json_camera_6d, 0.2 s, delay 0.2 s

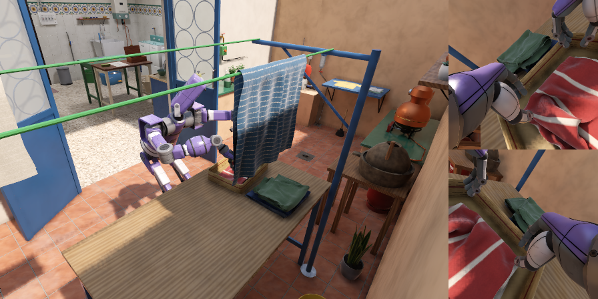R 73 118 1579, 9 88 46, 96 5 -28, 21, tips 15 29 124, 21 65 125, 4 65 125, -12 66 122. L 162 33 1716, 0 89 47, -61 -37 70, 35, tips 15 -22 124, 21 -72 126, 4 -72 126, -13 -72 122. Base. Camera 995, 4 -87 -50
{"right": {"position": [0.073, 0.118, 1.579], "rotation": [0.269, -0.468, 0.842, 0.959, 0.047, -0.280], "gripper": 0.021, "thumb": [0.015, 0.029, 0.124], "index": [0.021, 0.065, 0.125], "middle": [0.004, 0.065, 0.125], "ring": [-0.012, 0.066, 0.122]}, "left": {"position": [0.162, 0.033, 1.716], "rotation": [-0.794, 0.281, -0.539, -0.608, -0.371, 0.702], "gripper": 0.035, "thumb": [0.015, -0.022, 0.124], "index": [0.021, -0.072, 0.126], "middle": [0.004, -0.072, 0.126], "ring": [-0.013, -0.072, 0.122]}, "base": [0.000, 0.000, 0.000]}

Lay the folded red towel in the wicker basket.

{"right": {"position": [0.036, 0.100, 1.583], "rotation": [0.086, -0.489, 0.868, 0.996, 0.022, -0.087], "gripper": 0.015, "thumb": [0.016, 0.037, 0.123], "index": [0.021, 0.062, 0.125], "middle": [0.004, 0.064, 0.125], "ring": [-0.012, 0.064, 0.122]}, "left": {"position": [0.162, 0.033, 1.716], "rotation": [-0.794, 0.281, -0.539, -0.608, -0.371, 0.702], "gripper": 0.035, "thumb": [0.015, -0.022, 0.125], "index": [0.021, -0.071, 0.126], "middle": [0.004, -0.071, 0.125], "ring": [-0.013, -0.072, 0.122]}, "base": [0.000, 0.000, 0.000]}
